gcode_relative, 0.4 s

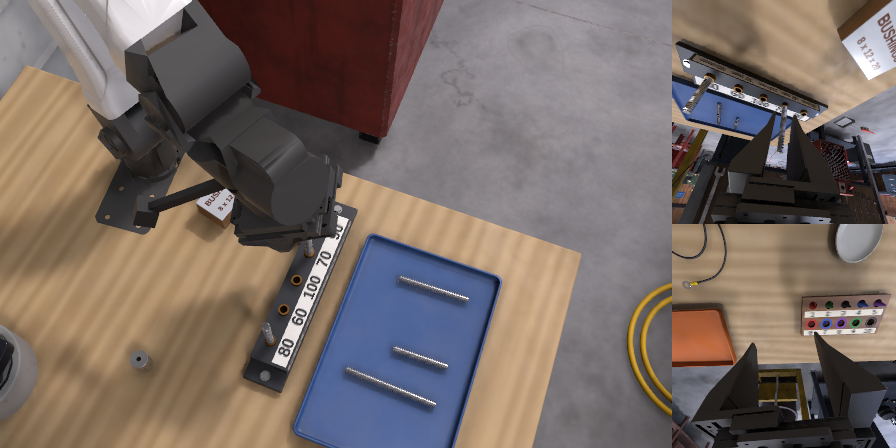R 399 -294 118, -6 1 -100, -8 100 1, 75. L 261 217 70, 41 7 -91, -18 98 -1, 22. Camera 400 -49 723, -12 41 -90, 96 28 0

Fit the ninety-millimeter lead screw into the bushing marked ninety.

T2 G91 G1 X24.0 Y1.9 Z-13.3 A0.5 B-4.2 C-1.5 S22.0
